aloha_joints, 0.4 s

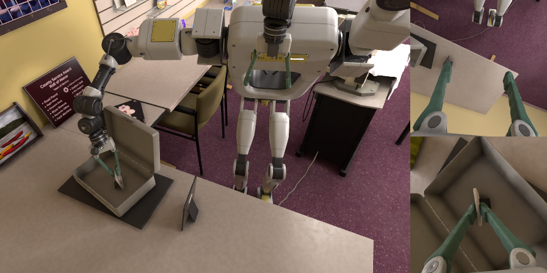R joints 94 86 -93 80 -45 23 -121, 466 -664 95, 29 32 -90, 50 -85 -14, 5. L joints 168 -2 -83 100 -84 48 -162, 352 -49 539, 0 0 -100, 0 100 0, 124. Torso joints 415. Camera 1147 -121 1035, -71 -13 -69, -15 99 -3
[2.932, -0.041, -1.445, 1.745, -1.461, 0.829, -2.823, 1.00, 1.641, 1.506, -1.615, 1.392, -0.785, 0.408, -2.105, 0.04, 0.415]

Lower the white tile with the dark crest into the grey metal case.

[2.932, -0.041, -1.445, 1.745, -1.461, 0.829, -2.823, 1.00, 1.640, 1.507, -1.616, 1.393, -0.783, 0.408, -2.104, 0.27, 0.415]
